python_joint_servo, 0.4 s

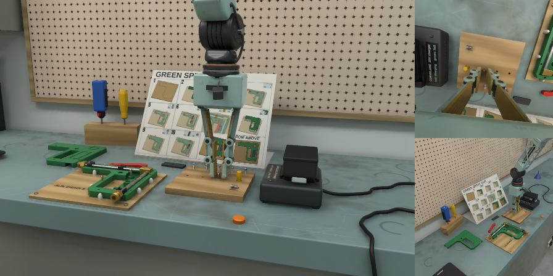R joints 13 52 96 0 33 -13, 838 -185 42, 0 0 -100, 0 100 0, 18. Torso joints 164. Camera -65 -395 349, 94 25 -24, 26 -97 1
arm.servo_j([0.226, 0.904, 1.669, 0.001, 0.568, -0.231])
arm.gripper.move(0.018)
torso.move(0.164)

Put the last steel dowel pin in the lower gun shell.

arm.servo_j([0.228, 0.904, 1.670, 0.009, 0.567, -0.240])
arm.gripper.move(0.000)
